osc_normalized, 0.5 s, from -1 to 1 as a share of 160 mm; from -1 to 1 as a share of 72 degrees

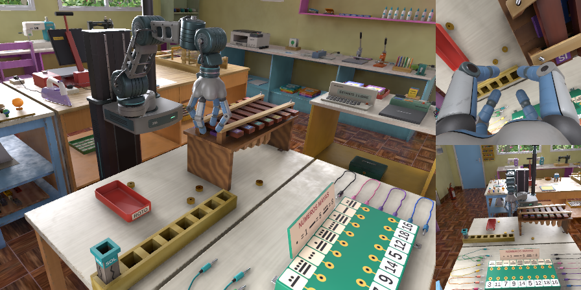R 610 -151 273, 0 0 -100, 97 26 0, 53, tips 0 -36 158, 36 0 158, 0 36 158, -35 0 158. Base. Camera 1201 -846 642, -56 71 -44, 77 63 5

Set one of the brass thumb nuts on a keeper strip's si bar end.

[-0.009, -0.290, -0.698, -0.003, 0.000, 0.133, 0.35, 0.000, 0.000, 0.000, 0.000, 0.000, 0.000, 0.000, 0.000, 0.000, 0.000, 0.000, 0.000, 0.000, 0.000, 0.000]
